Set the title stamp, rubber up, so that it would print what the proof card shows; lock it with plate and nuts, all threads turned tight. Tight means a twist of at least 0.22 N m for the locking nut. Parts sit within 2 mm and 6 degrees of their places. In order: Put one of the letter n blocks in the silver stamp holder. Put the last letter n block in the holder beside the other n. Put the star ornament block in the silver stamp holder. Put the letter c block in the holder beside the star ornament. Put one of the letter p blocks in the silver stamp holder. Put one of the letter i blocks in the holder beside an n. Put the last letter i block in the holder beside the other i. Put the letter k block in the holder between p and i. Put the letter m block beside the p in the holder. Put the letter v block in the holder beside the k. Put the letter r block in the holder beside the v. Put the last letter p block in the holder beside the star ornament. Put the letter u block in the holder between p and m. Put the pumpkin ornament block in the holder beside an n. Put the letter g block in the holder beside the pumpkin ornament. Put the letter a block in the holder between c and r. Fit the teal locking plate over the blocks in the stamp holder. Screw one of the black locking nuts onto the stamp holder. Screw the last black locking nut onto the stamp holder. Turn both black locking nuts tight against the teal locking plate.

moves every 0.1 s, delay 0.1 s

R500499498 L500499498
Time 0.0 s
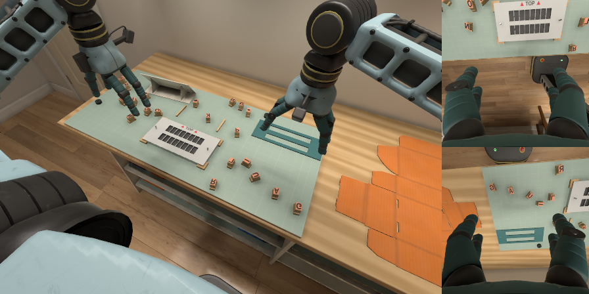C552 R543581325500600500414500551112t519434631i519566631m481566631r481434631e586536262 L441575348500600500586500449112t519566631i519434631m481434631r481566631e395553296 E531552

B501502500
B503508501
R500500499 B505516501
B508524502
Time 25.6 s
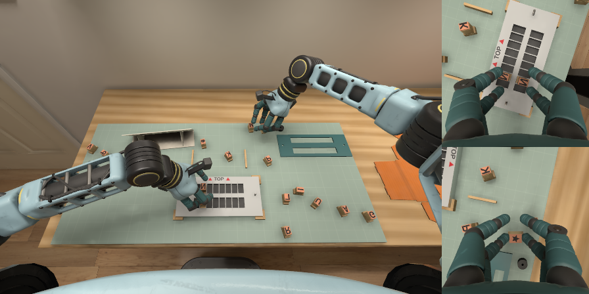C557 R534631355460591492479499598014t519484631i519515631m481518632r481482632e590563294 L487631300539591515537500407038t519527631i519473631m481473631r481527631e396586262 E500557

R473496424504507495500i500501500r500504499 L465499530501433500500
R468499413504508494500r500504499 L463499530501430500500
R465500406504508494500m500496498 L462499529501429500500
R464500405504508494500m500495498r500504498 L462500528501430501500e525522502
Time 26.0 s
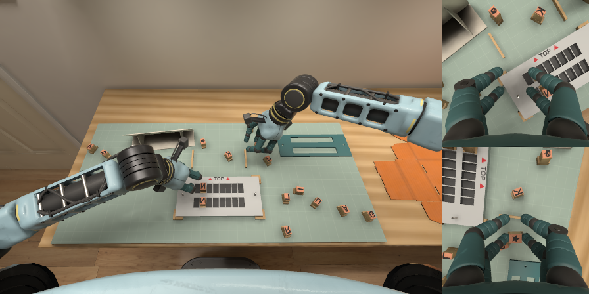C557 R527629335465594499485495599015t519484631i519516631m481518632r481483632e603559288 L477631310522591536586500448038t519527631i519473631m481473631r481527631e396589258 E500557

R466499410504508495500 L464499525501434501500
R470500420504508495500r500505498 L468500522501441501500e535525502
R476503436503506496500 L475502516501453501500e535526496
R483506454502504498500m500495498 L482505510501466501500e532524492
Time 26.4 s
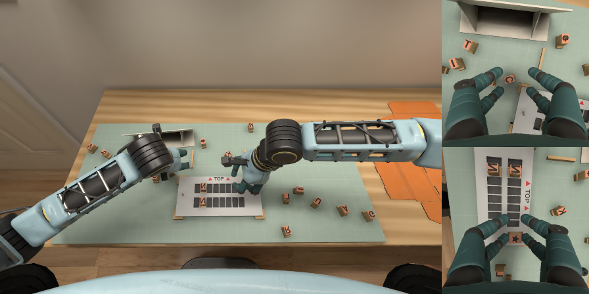C557 R516629306473596508494491599016t519484631i519516631m481517631r481482631e604560286 L464631319491591541598499522038t519527631i519473631m481473631r481527631e405597258 E500557

R490505473500502499500 L489505505501480501500e522516494
Rm500494498r500506498 L495503501500490501500e512508497
R498501495
R499500498500500500500
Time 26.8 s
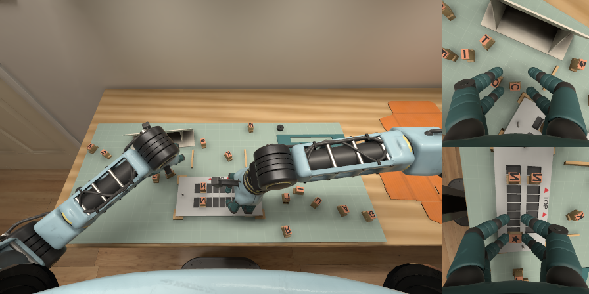C557 R512631294475596510498489599016t519484631i519516631m481517631r481483631e600563288 L459632322479591537586500550038t519527631i519473631m481473631r481527631e413603256 E500557

R500500499r500507498 L500500499
hold
Rm500493498
hold
R500500499r500507498
hold
R501501499r500508498
hold
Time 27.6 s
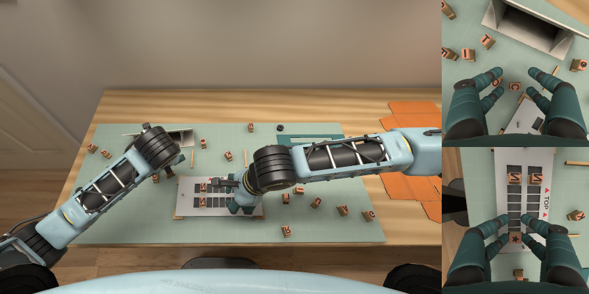C557 R512631294475596510498489599016t519484631i519516631m481517631r481483631e600563288 L459632322478591536586500551038t519527631i519473631m481473631r481527631e413603256 E500557

Rm500492498
Rr500508497
hold
hold
